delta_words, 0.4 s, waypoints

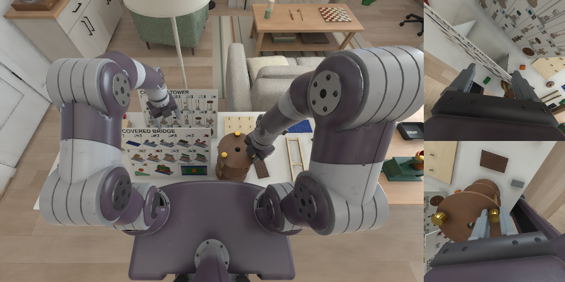R 164 623 264, 0 100 0, 59 0 -81, 25. L -184 593 411, 0 100 -1, 85 0 53, 80. Base. Head 0 62. Camera 1629, 0 88 47, 100 0 0

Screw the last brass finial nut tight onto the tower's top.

R down 1 cw 52 close 11 L right 0 B500500500
